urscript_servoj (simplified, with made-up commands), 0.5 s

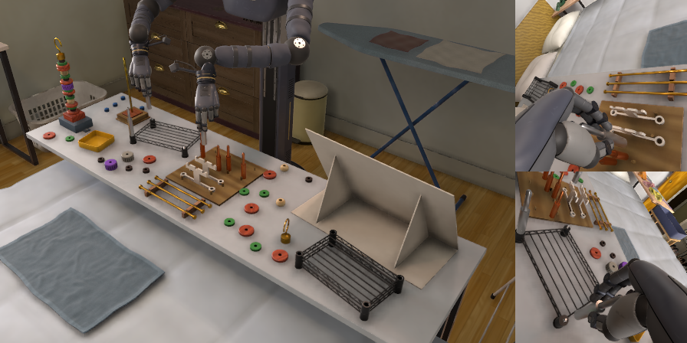R joints 43 38 -57 95 55 -54 -1, 558 -122 154, 2 1 -100, 70 72 2, 11, tips 15 32 124, 24 57 126, 7 59 126, -10 41 64, -22 40 58. L joints 52 30 -56 80 19 -87 79, 650 256 180, 1 0 -100, -75 -66 -1, 10, tips 16 -34 124, 24 -57 125, 6 -59 125, -10 -43 56, -22 -41 51. Torso joints 816. Base. Camera 1665 1278 982, -65 -51 -57, -62 79 0
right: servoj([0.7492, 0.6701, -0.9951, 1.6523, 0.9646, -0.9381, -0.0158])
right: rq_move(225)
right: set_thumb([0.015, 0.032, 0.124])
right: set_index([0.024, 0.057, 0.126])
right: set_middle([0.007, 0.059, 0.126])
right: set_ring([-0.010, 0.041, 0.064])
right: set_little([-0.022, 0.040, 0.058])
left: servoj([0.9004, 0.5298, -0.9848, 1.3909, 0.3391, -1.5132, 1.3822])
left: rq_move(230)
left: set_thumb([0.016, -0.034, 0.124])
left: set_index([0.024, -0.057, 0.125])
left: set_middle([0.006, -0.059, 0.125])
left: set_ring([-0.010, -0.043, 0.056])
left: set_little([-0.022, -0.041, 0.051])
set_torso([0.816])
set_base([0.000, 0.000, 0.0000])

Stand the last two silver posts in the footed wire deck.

right: servoj([0.6948, 0.6708, -1.0037, 1.6488, 0.9091, -0.8855, 0.0099])
right: rq_move(235)
right: set_thumb([0.016, 0.034, 0.124])
right: set_index([0.024, 0.056, 0.125])
right: set_middle([0.007, 0.058, 0.125])
right: set_little([-0.021, 0.040, 0.057])
left: servoj([0.8958, 0.3021, -1.0613, 1.3554, 0.2486, -1.6687, 1.5700])
left: rq_move(255)
left: set_thumb([0.017, -0.040, 0.122])
left: set_index([0.023, -0.054, 0.125])
left: set_middle([0.007, -0.058, 0.124])
left: set_ring([-0.010, -0.042, 0.057])
left: set_little([-0.021, -0.041, 0.051])
set_base([0.000, 0.000, -0.0001])
